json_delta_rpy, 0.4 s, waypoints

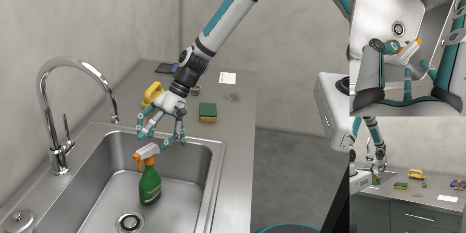R 628 182 78, 35 45 -82, 86 -50 10, 64, tips 0 -40 147, 113 -37 129, 23 32 147, -23 32 147, -113 -36 130. Camera 396 866 607, 20 -82 -53, -97 -25 1

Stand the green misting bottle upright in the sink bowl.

{"arm": {"position": {"x": -21.9, "y": -27.7, "z": 85.8}, "rotation": {"roll": 0.0, "pitch": 0.1, "yaw": 0.0}, "grip": 0.47, "thumb": {"thumb_x": 0.0, "thumb_y": -4.2, "thumb_z": -0.1}, "index": {"index_x": -0.3, "index_y": 0.4, "index_z": 0.2}, "middle": {"middle_x": 2.6, "middle_y": 4.2, "middle_z": -0.1}, "ring": {"ring_x": -3.6, "ring_y": 4.2, "ring_z": -0.1}, "little": {"little_x": -1.0, "little_y": -0.7, "little_z": -1.0}}}
